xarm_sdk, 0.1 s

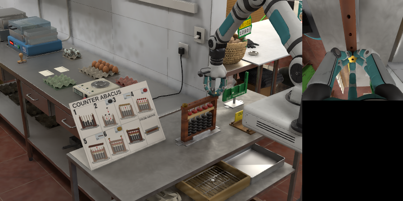R 626 -135 207, 0 0 -100, 55 -84 0, 18, tips 0 -17 145, 17 -5 145, 10 13 145, -11 14 145, -17 -5 146. Base. Camera -635 1212 987, 73 -55 -41, -61 -79 0
arm.set_servo_cartesian([625.5, -135.2, 206.6, -179.9, 0.0, 33.2])
arm.set_gripper_position(99)
arm.move_thumb(0.0, -16.6, 145.4)
arm.move_index(16.5, -5.3, 145.5)
arm.move_middle(10.4, 13.5, 145.4)
arm.move_ring(-10.5, 14.5, 145.2)
arm.move_little(-16.5, -4.7, 145.8)
base.move(0.0, 0.0, 0.0)

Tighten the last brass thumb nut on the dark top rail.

arm.set_servo_cartesian([624.5, -136.6, 207.6, -179.9, 0.1, 6.7])
arm.set_gripper_position(20)
arm.move_thumb(0.0, -4.9, 138.7)
arm.move_index(0.4, 0.5, 135.5)
arm.move_middle(-0.4, 1.4, 136.4)
arm.move_ring(-0.7, 0.0, 135.5)
arm.move_little(1.4, -2.2, 135.7)
